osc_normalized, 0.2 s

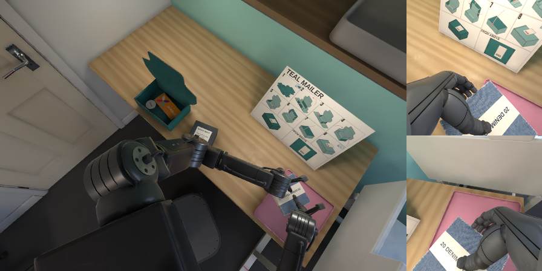R 529 -41 945, 38 58 -72, 28 -81 -51, 55, tips 13 6 105, 18 73 106, 4 73 105, -10 73 102, -23 75 92. L 528 45 945, 38 -58 -72, -27 -82 51, 55, tips 12 -6 105, 18 -73 105, 3 -73 105, -10 -73 102, -23 -74 92. Base. Camera 179 105 1736, 14 31 -94, 92 -40 1

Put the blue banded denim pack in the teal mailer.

[0.002, -0.005, -0.003, 0.000, 0.000, 0.000, 0.00, 0.000, 0.000, 0.000, 0.000, 0.000, 0.000, 0.000, 0.000, 0.000, 0.000, 0.000, 0.000, 0.000, 0.000, 0.000, 0.002, -0.004, -0.001, 0.000, 0.000, 0.000, 0.01, 0.000, 0.000, 0.000, 0.000, 0.000, 0.000, 0.000, 0.000, 0.000, 0.000, 0.000, 0.000, 0.000, 0.000, 0.000, -0.007, 0.008, 0.003]
